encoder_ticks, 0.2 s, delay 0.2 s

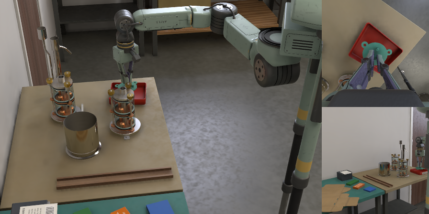R joints 61 92 -90 85 -88 90 -116, 772 -185 77, 0 0 -100, -65 -76 0, 7. Torso joints 580. Base. Camera 267 1300 1026, 20 -80 -57, -97 -24 0
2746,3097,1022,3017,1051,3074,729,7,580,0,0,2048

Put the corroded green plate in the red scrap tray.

2748,3089,1015,3021,1043,3065,730,0,580,0,0,2048
